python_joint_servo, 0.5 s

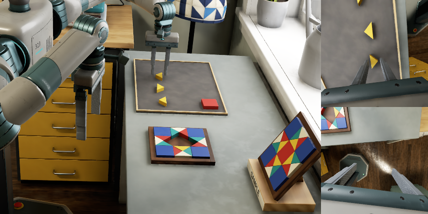R joints 108 69 -73 132 -61 110 -111, 380 -351 228, 0 0 -100, 0 -100 0, 128. L joints 99 77 -100 123 91 -88 -33, 460 429 37, 0 0 -100, -98 -18 0, 41. Torso joints 636. Camera 706 -1547 967, -10 87 -48, 98 16 8
right.servo_j([1.886, 1.212, -1.267, 2.300, -1.065, 1.925, -1.942])
right.gripper.move(0.128)
left.servo_j([1.730, 1.336, -1.739, 2.144, 1.593, -1.538, -0.583])
left.gripper.move(0.041)
torso.move(0.636)

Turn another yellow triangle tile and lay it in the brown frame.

right.servo_j([1.886, 1.212, -1.267, 2.300, -1.064, 1.925, -1.943])
left.servo_j([1.716, 1.339, -1.744, 2.144, 1.580, -1.523, -0.585])
